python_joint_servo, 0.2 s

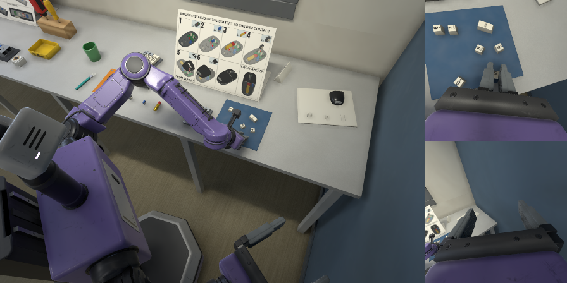R joints 0 77 -118 136 48 87 6, 410 -366 442, 100 3 -7, 3 -100 6, 94. L joints 109 23 63 101 38 84 78, 595 85 29, 62 17 -77, 27 -96 0, 16. Torso joints 613. Camera 281 -379 915, 19 49 -85, 88 -47 -6
right.servo_j([0.002, 1.341, -2.060, 2.370, 0.831, 1.520, 0.107])
right.gripper.move(0.094)
left.servo_j([1.906, 0.402, 1.091, 1.762, 0.662, 1.468, 1.353])
left.gripper.move(0.016)
torso.move(0.613)

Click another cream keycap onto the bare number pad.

left.servo_j([1.910, 0.406, 1.092, 1.765, 0.664, 1.469, 1.350])
left.gripper.move(0.010)
